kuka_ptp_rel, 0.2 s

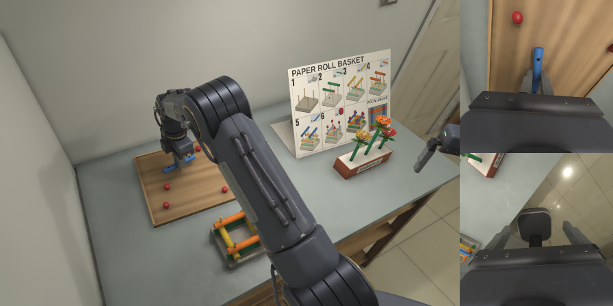R joints -39 30 -16 94 -11 66 30, 442 -58 1049, 0 0 -100, 0 -100 0, 110. L joints 43 45 -8 63 -10 57 -80, 424 622 865, 0 0 -100, -59 -81 0, 15. Torso joints 538. Base. Camera -128 320 1557, 67 17 -72, 28 -96 4

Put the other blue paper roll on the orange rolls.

L: PTP_REL {A1 -1.95, A2 -5.36, A3 -1.64, A4 6.35, A5 0.37, A6 -0.84, A7 6.07}
L: GRIP(11.5)
